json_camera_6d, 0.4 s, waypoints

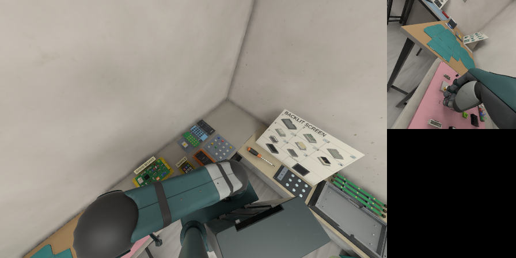R -275 524 647, -6 50 86, -87 40 -29, 1, tips 16 38 124, 24 54 126, 7 55 125. Base. Camera 1684, 0 -54 -84
{"arm": {"position": [-0.275, 0.524, 0.647], "rotation": [0.486, 0.771, -0.411, -0.872, 0.396, -0.288], "gripper": 0.001, "thumb": [0.016, 0.038, 0.124], "index": [0.024, 0.054, 0.126], "middle": [0.007, 0.055, 0.125]}, "base": [0.000, 0.000, 0.000]}

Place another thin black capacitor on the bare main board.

{"arm": {"position": [-0.307, 0.495, 0.633], "rotation": [0.490, 0.770, -0.410, -0.870, 0.398, -0.292], "gripper": 0.000, "thumb": [0.016, 0.045, 0.122], "index": [0.023, 0.051, 0.125], "middle": [0.007, 0.052, 0.124]}, "base": [0.001, 0.000, 0.001]}
